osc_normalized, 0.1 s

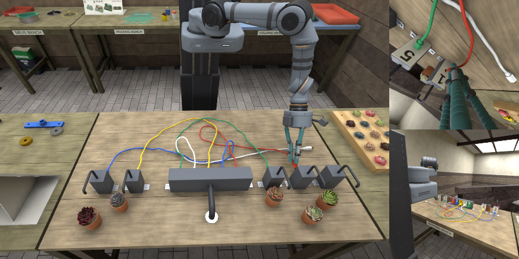R 625 352 54, 60 0 -80, -80 1 -60, 13. Base. Camera 1082 -66 719, -69 2 -72, 3 100 0

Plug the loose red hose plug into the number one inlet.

[0.016, -0.001, -0.001, 0.000, 0.000, 0.000, 1.00, 0.000, 0.000, 0.000]
